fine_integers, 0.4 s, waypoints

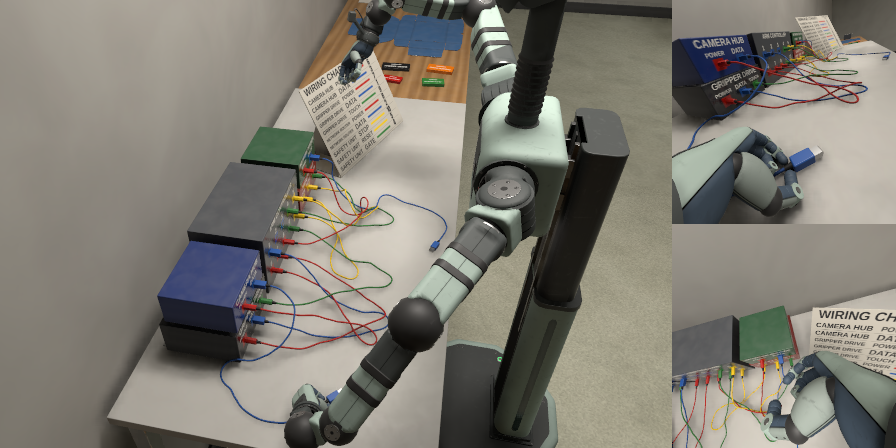R 481 -317 1157, -9 84 -53, 65 -35 -68, 14, tips 14 20 91, 14 58 91, 6 36 62, -8 34 55. L 372 442 799, -39 -43 -82, -75 66 1, 4, tips 14 -27 91, 15 -50 92, 6 -36 63, -8 -34 55. Base. Camera 194 1090 1867, 17 -74 -65, -98 -22 -1
48099,-31651,115652,-19923,-7971,-3157,1439,1418,2049,9086,1414,5848,9150,561,3647,6179,-841,3360,5538,37202,44199,79912,10544,-23279,3207,364,1443,-2715,9082,1499,-5048,9177,557,-3630,6255,-830,-3411,5532,0,0,0

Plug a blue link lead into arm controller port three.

48101,-31641,115663,-19927,-7970,-3152,1454,1421,2042,9087,1375,5918,9150,561,3645,6186,-841,3345,5532,37201,44234,79917,10530,-23266,3207,0,1444,-3188,9087,1562,-4250,9185,555,-3632,6267,-831,-3432,5560,5,-1,-1
